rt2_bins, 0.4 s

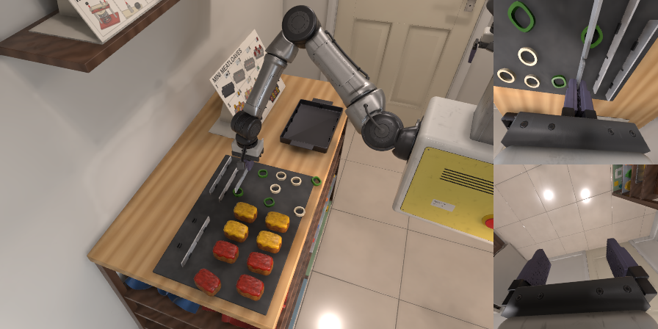R 598 5 300, 0 0 -100, 0 100 0, 94. L -25 623 94, 0 0 -100, -10 99 0, 3. Base. Camera -783 178 992, 60 36 -72, 47 -88 -5

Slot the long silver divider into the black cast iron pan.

0 128 128 128 128 128 128 0 201 109 128 128 128 124 254 128 128 128
